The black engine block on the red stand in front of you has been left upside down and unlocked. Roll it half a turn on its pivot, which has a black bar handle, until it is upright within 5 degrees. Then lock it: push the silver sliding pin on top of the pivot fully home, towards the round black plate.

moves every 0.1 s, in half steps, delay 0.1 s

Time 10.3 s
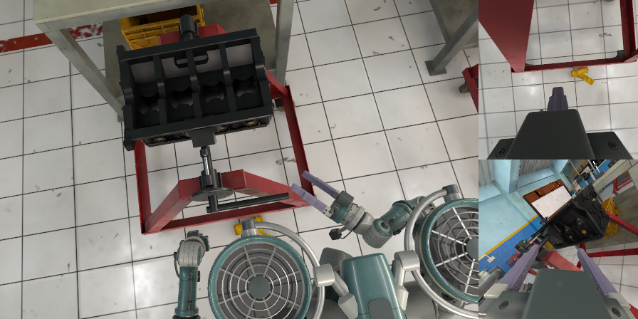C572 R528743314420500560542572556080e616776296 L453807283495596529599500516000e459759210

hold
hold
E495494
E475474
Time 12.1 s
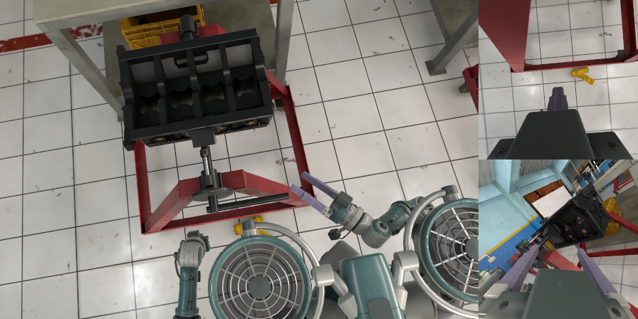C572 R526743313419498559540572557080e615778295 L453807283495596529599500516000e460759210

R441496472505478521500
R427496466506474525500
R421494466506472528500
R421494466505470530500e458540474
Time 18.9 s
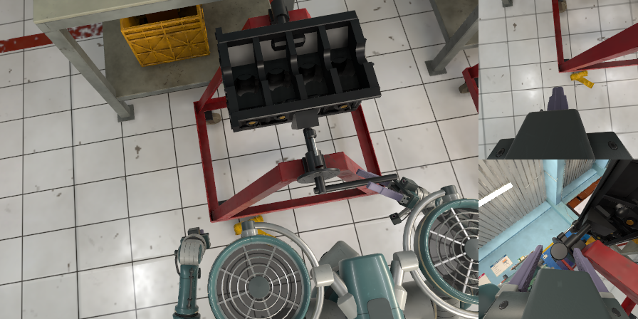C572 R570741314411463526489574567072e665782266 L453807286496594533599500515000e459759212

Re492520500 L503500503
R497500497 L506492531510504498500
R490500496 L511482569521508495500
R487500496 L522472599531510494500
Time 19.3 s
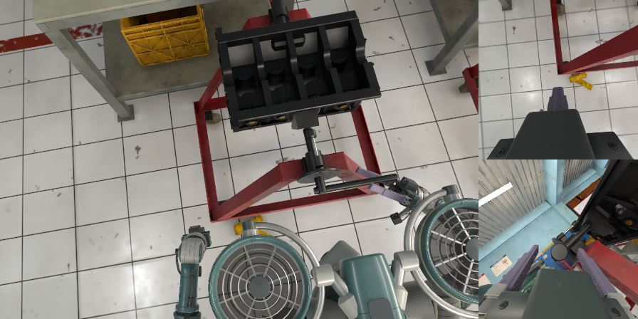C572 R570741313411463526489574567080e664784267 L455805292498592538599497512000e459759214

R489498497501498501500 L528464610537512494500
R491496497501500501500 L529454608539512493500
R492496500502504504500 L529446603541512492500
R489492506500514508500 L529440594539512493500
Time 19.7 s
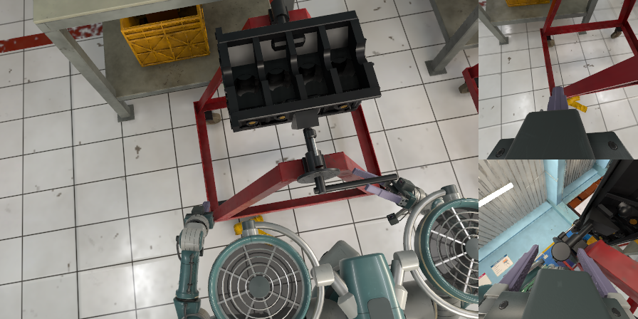C572 R568740313411462526489573567080e663785268 L461797313506580560599490503000e458760223

R485488513500522514500 L530432587539512493500
R485482516502528518500 L530426579539512493500
R486480520505532518500 L530418573541512492500
R489480523505536518500 L530412564541512492500
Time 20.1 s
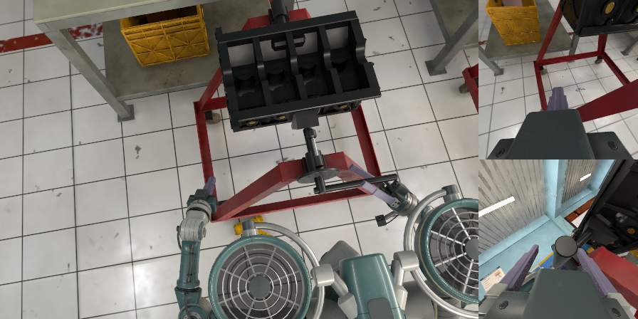C572 R565737316422452541493571570080e657790271 L467783329516561578599486491000e459761229

R495480526505538518500 L528408555539512493500
R501482525505538515500 L528402546539512493500
R506482525503538514500 L531400538539512493500
R510484524503540511500e445520522 L529400528537512494500
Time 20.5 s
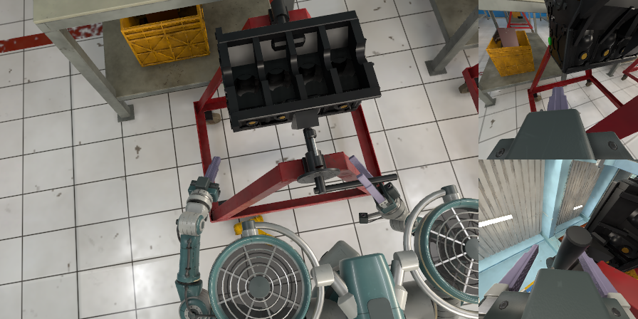C572 R564734321441443557504569573080e646797276 L473764339525537589597485479000e460761233

R513486524502540510500 L523406519534512494500e505494513
R517488522500540508500 L517424511527508495500e504492507
R522492521497540509500 L511448505520504497500
R524496518496540507500 L507476501510502498500
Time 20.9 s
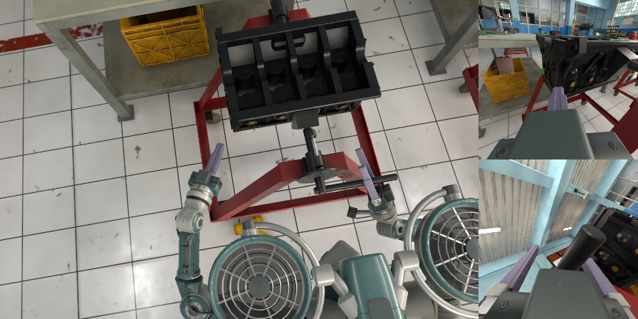C572 R568731326462439570519569570080e635800279 L476748342531519593595487471000e460760235

R527496515497540506500 L503490500
R527500512496540504500
R527502509494540503500e448508505
R527506506493540502500e449504507
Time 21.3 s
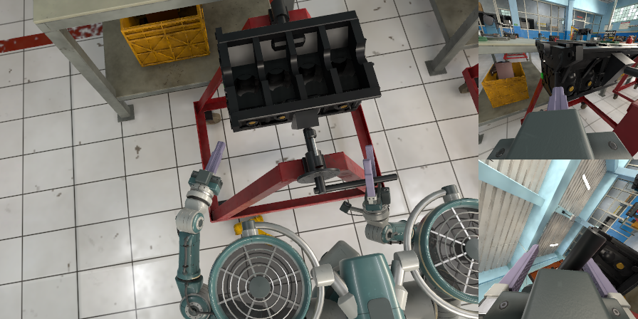C572 R573731328485441579535572560080e624803280 L477747342532517593595487470000e460760236

R527508504492540500500
R528510499489540500500
R525510497489538500500
R522512494487538499500
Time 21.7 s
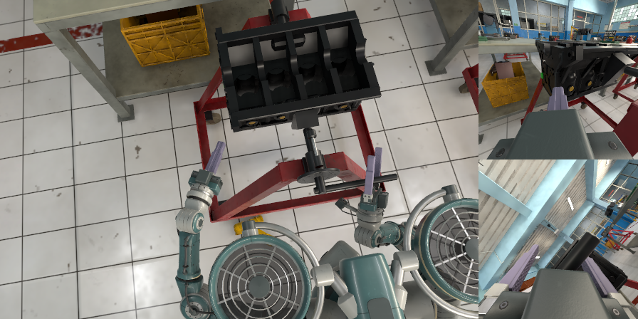C572 R578733328507446584549575544080e614804280 L477747342532517593595487470000e460760236

R521514492486538497500
R520514488484538496500
R518516487484538496500e458484504
R514516486482536496500e466470518
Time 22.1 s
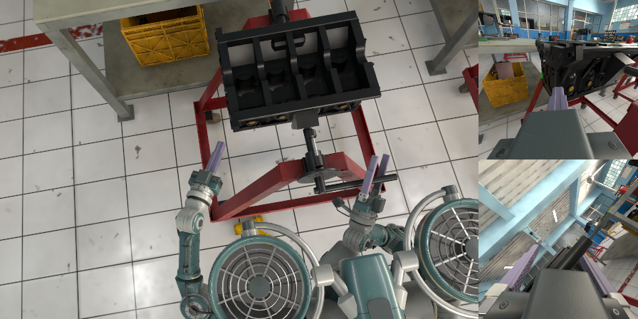C572 R582736326528455584560577521080e604803279 L477747342532517593595487470000e460760236

R511514486482536496500e472460526
R508512486482534496500e475460526
R507510487484530496500e475462520
R505508489486522497500e480474512
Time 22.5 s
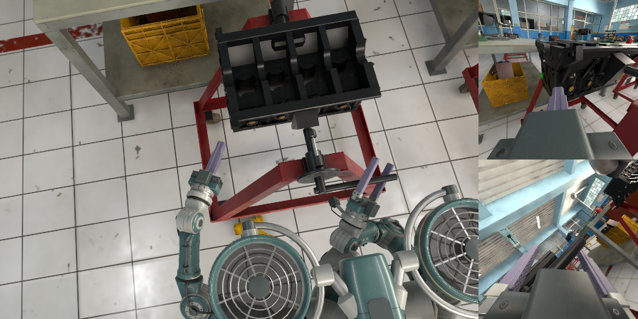C572 R584738323547463581564576498080e599795284 L477747342532517593595487470000e460760236

R503506491490514499500
R501504496493508499500
hold
hold
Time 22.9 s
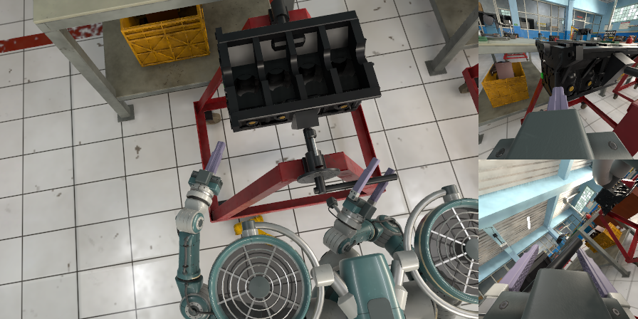C572 R584739322552467579565575489080e596793284 L477747342532517593595487470000e460760236

R500500500500500497500
R500500500498502496500
R500500500496504490500
R499500501491506486500
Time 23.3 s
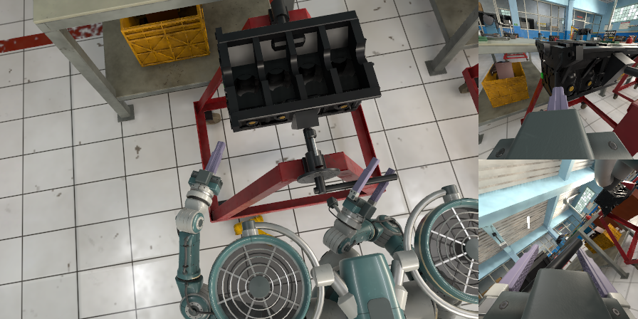C572 R585739322552467579567573487080e597793284 L477747342532517593595487470000e460760236

R497500500490506485500
R497500500490506485500
R499500501491506489500
R500500500494504492500
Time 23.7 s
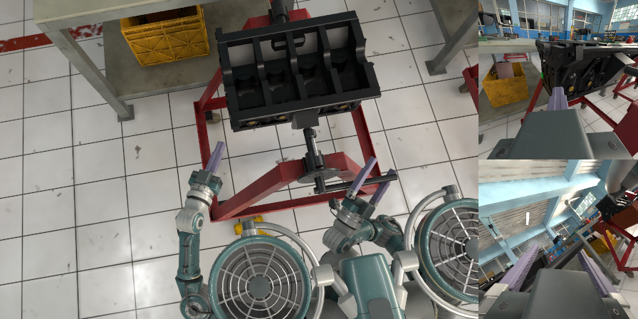C572 R584739322552467579573565479080e596793284 L477747342532517593595487470000e460760236

R500498500498504490500
R501494501501506487500
R501490501502506483500
R501482501504508476500e511512497
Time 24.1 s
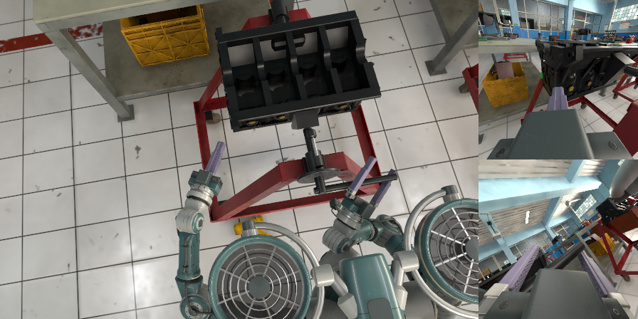C572 R584739322552466579575563478080e597792285 L477747342532517593595487470000e460760236

R501474501505510469500e513514495
R499464501506510462500e517512500
R497454500507512452500e523508502
R494448500509512447500e524510501
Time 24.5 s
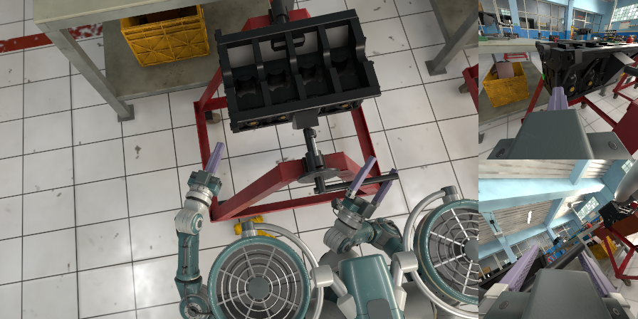C572 R584736322549462578579557478080e596795283 L476747342532518593595487470000e460760236

R492444500509514445500e527508504
R490446499509516442500e531502511
R487446499510516440500
R486444497511518439500
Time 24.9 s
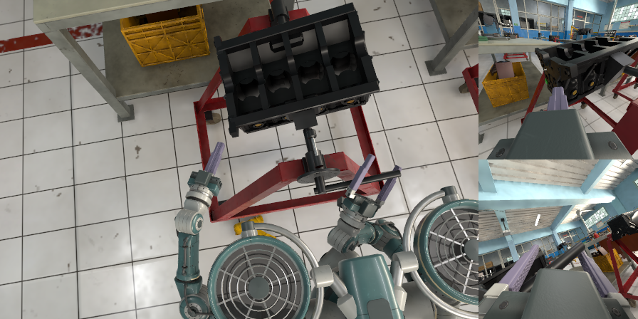C572 R582729322542453577587544479080e597796282 L476747342532517593595487470000e460760236

R483444498513518437500
R480442495514520433500
R477440495515520432500
R473440494517522430500
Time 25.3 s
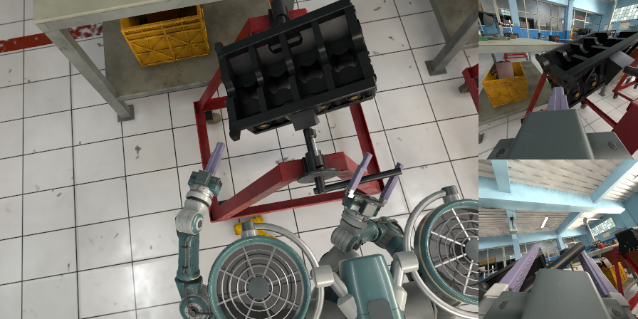C572 R580723322535446576593531480080e598794284 L476747342532517593595487470000e460760236

R474446492517522433500
R476452493517522436500
R481460493
hold
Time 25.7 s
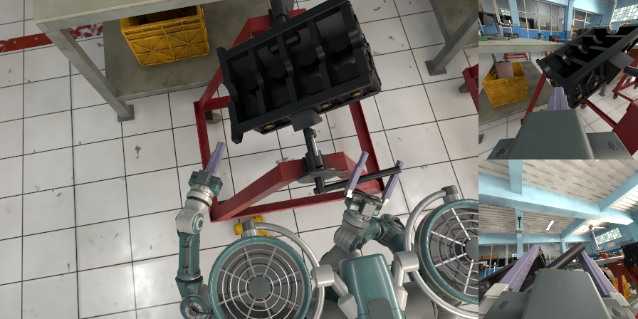C572 R577719321529442576596521480080e599792286 L477747342532517593595487470000e460760236

hold
hold
R490474496515518459500 L503498511500502500500
R493480496512516464500 L508498524499504501500
R494484497509512473500 L515496542494506503500
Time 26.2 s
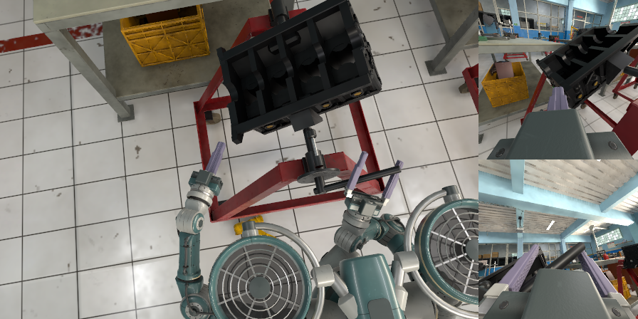C572 R577719321529442576596521480080e599793285 L477747343533518593594487469000e461760238

R497490497507510479500 L520500555492508503500
L524508553489510503500
L525518543489510506500
L522522526492508506500
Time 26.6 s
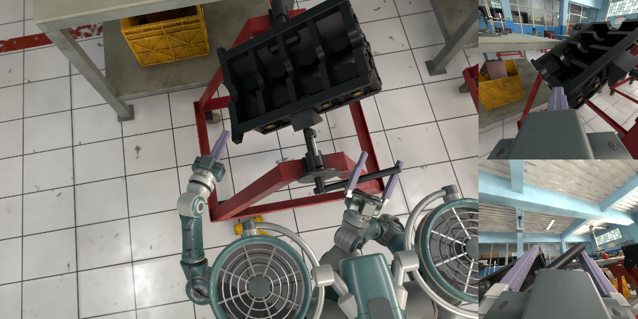C572 R577719321529442576596521480080e598793285 L481748353538524589592487464000e466758251

L517524514
R497490497508510480500 L511520505499500499500
L513524504
hold
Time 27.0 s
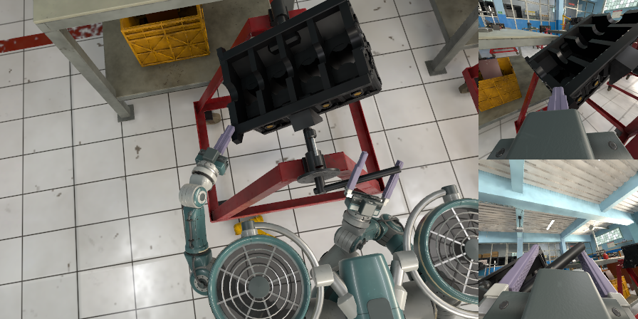C572 R577719321529442576596521480080e599793285 L483750355539525588592488463000e467759252

L514526505
hold
L514526505494502503500
hold
